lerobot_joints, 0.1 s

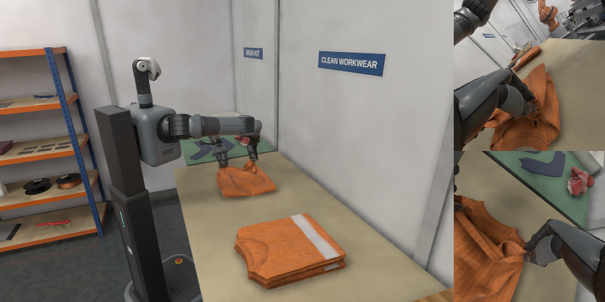R joints 75 41 -85 76 89 -58 -9, 632 -110 82, -20 -34 -92, 49 78 -39, 0, tips 16 38 124, 24 51 125, 6 51 126, -13 48 121. L joints 44 43 -55 97 113 -61 -71, 460 -13 76, -12 -32 -94, 33 88 -34, 1, tips 16 -34 124, 24 -50 125, 6 -53 126, -13 -47 121. Torso joints 694. Base. Camera -513 -1190 791, 61 70 -38, 74 -67 -6
{"right_j1.pos": 74.5, "right_j2.pos": 41.1, "right_j3.pos": -84.9, "right_j4.pos": 76.4, "right_j5.pos": 89.1, "right_j6.pos": -58.2, "right_j7.pos": -8.5, "right_grip.pos": 0, "right_thumb_x.pos": 15.8, "right_thumb_y.pos": 38.3, "right_thumb_z.pos": 124.4, "right_index_x.pos": 23.8, "right_index_y.pos": 51.0, "right_index_z.pos": 125.1, "right_middle_x.pos": 5.6, "right_middle_y.pos": 51.4, "right_middle_z.pos": 125.7, "right_ring_x.pos": -12.6, "right_ring_y.pos": 47.9, "right_ring_z.pos": 121.3, "left_j1.pos": 43.9, "left_j2.pos": 42.8, "left_j3.pos": -55.5, "left_j4.pos": 96.5, "left_j5.pos": 112.7, "left_j6.pos": -60.7, "left_j7.pos": -71.4, "left_grip.pos": 1, "left_thumb_x.pos": 15.6, "left_thumb_y.pos": -34.1, "left_thumb_z.pos": 124.2, "left_index_x.pos": 23.8, "left_index_y.pos": -50.4, "left_index_z.pos": 124.9, "left_middle_x.pos": 5.6, "left_middle_y.pos": -52.6, "left_middle_z.pos": 125.6, "left_ring_x.pos": -12.6, "left_ring_y.pos": -47.2, "left_ring_z.pos": 121.3, "t1.pos": 694.4, "forward.pos": 0.0, "left.pos": 0.0, "turn_left.pos": 0.0}

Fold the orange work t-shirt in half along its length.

{"right_j1.pos": 73.9, "right_j2.pos": 40.1, "right_j3.pos": -85.1, "right_j4.pos": 75.3, "right_j5.pos": 88.7, "right_j6.pos": -57.6, "right_j7.pos": -8.9, "right_grip.pos": 0, "right_thumb_x.pos": 17.8, "right_thumb_y.pos": 52.0, "right_thumb_z.pos": 120.1, "right_index_x.pos": 22.8, "right_index_y.pos": 42.8, "right_index_z.pos": 122.0, "right_middle_x.pos": 5.6, "right_middle_y.pos": 45.4, "right_middle_z.pos": 122.8, "right_ring_x.pos": -12.2, "right_ring_y.pos": 47.9, "right_ring_z.pos": 121.3, "left_j1.pos": 42.5, "left_j2.pos": 43.8, "left_j3.pos": -55.6, "left_j4.pos": 97.6, "left_j5.pos": 112.7, "left_j6.pos": -60.7, "left_j7.pos": -72.4, "left_grip.pos": 0, "left_thumb_x.pos": 17.7, "left_thumb_y.pos": -47.1, "left_thumb_z.pos": 120.3, "left_index_x.pos": 22.7, "left_index_y.pos": -42.3, "left_index_z.pos": 121.8, "left_middle_x.pos": 5.6, "left_middle_y.pos": -46.8, "left_middle_z.pos": 122.6, "left_ring_x.pos": -12.1, "left_ring_y.pos": -47.1, "left_ring_z.pos": 121.2, "t1.pos": 694.4, "forward.pos": 0.0, "left.pos": 0.0, "turn_left.pos": 0.0}
